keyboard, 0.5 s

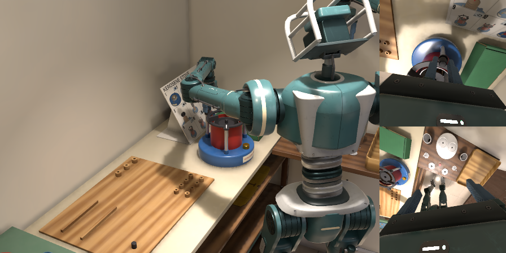R 593 584 1891, 0 100 0, 99 0 12, 110. L 50 896 1899, -2 100 0, 48 1 88, 25. Base. Camera 1101, -1 46 89, 100 3 0

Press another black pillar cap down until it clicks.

L> r14 w1
